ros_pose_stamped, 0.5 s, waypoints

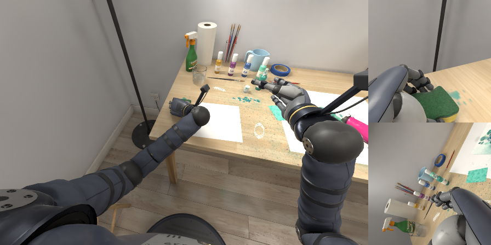R 521 -131 281, 70 71 -7, 66 -68 -32, 96, tips 15 -12 123, 21 106 124, 4 106 125, -13 107 122, -28 104 102. L 636 143 27, 70 0 -72, -14 -98 -14, 52, tips 16 -11 125, 21 -79 126, 4 -77 125, -13 -73 122, -27 -74 109. Camera 124 18 528, 62 14 -77, 23 -97 0
right_pose: {position: {x: 0.5214, y: -0.1313, z: 0.2805}, orientation: {x: -0.711, y: -0.167, z: -0.579, w: 0.363}}
right_gripper: {position: 0.0960}
right_thumb: {thumb_x: 0.0149, thumb_y: -0.0120, thumb_z: 0.1231}
right_index: {index_x: 0.0211, index_y: 0.1056, index_z: 0.1242}
right_middle: {middle_x: 0.0039, middle_y: 0.1063, middle_z: 0.1253}
right_ring: {ring_x: -0.0126, ring_y: 0.1067, ring_z: 0.1216}
right_little: {little_x: -0.0282, little_y: 0.1043, little_z: 0.1022}
left_pose: {position: {x: 0.6359, y: 0.1434, z: 0.0266}, orientation: {x: -0.922, y: 0.089, z: -0.374, w: 0.038}}
left_gripper: {position: 0.0518}
left_thumb: {thumb_x: 0.0158, thumb_y: -0.0110, thumb_z: 0.1249}
left_index: {index_x: 0.0211, index_y: -0.0789, index_z: 0.1255}
left_middle: {middle_x: 0.0043, middle_y: -0.0766, middle_z: 0.1254}
left_ring: {ring_x: -0.0128, ring_y: -0.0727, ring_z: 0.1218}
left_little: {little_x: -0.0273, little_y: -0.0740, little_z: 0.1092}

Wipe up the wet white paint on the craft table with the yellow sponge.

right_pose: {position: {x: 0.5222, y: -0.1317, z: 0.2801}, orientation: {x: -0.711, y: -0.166, z: -0.578, w: 0.363}}
left_pose: {position: {x: 0.6619, y: 0.1238, z: 0.0253}, orientation: {x: -0.923, y: 0.089, z: -0.373, w: 0.038}}
left_gripper: {position: 0.0365}
left_thumb: {thumb_x: 0.0147, thumb_y: -0.0155, thumb_z: 0.1248}
left_index: {index_x: 0.0210, index_y: -0.0774, index_z: 0.1255}
left_middle: {middle_x: 0.0043, middle_y: -0.0762, middle_z: 0.1248}
left_ring: {ring_x: -0.0125, ring_y: -0.0712, ring_z: 0.1211}
left_little: {little_x: -0.0272, little_y: -0.0744, little_z: 0.1092}
